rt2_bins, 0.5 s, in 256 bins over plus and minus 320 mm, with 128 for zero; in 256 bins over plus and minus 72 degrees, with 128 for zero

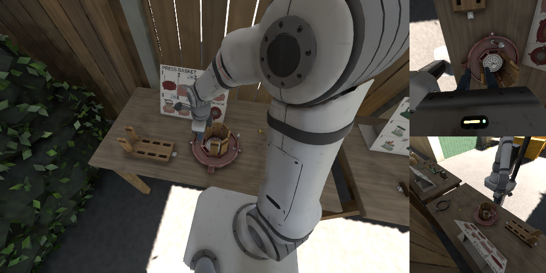R 366 266 224, 1 0 -100, 100 4 1, 32. Base. Camera -8 165 784, 54 12 -83, 22 -98 0

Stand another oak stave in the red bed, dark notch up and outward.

0 119 183 126 128 128 128 182 128 128 128
